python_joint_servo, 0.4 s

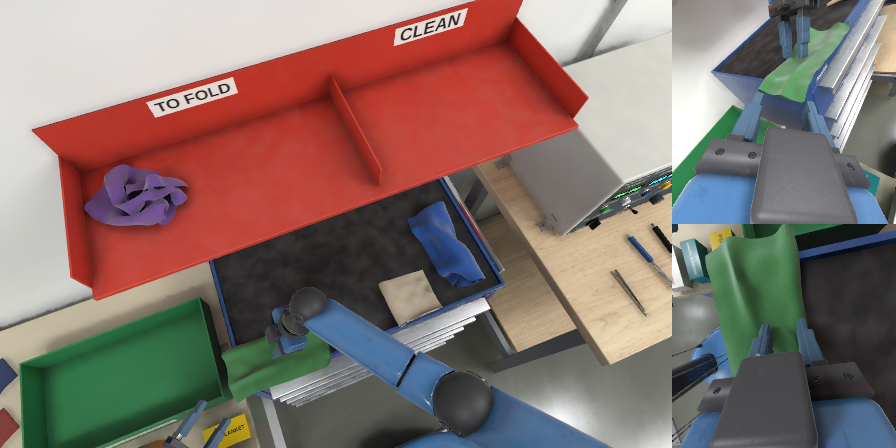R joints -35 57 30 23 -72 -60, 604 248 19, 0 46 -89, 100 0 0, 36. L joints 52 17 79 76 -101 -121, 507 415 44, 64 -72 -26, -72 -44 -54, 56. Torso joints 740. Base. Camera 390 156 991, 42 -14 -90, -37 -93 -2
right.servo_j([-0.605, 0.987, 0.516, 0.407, -1.249, -1.050])
right.gripper.move(0.036)
left.servo_j([0.903, 0.293, 1.376, 1.320, -1.770, -2.114])
left.gripper.move(0.056)
torso.move(0.740)
base.move(0.000, 0.000, 0.000)

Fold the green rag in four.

right.servo_j([-0.605, 0.992, 0.504, 0.408, -1.242, -1.052])
left.servo_j([0.903, 0.297, 1.387, 1.298, -1.764, -1.807])
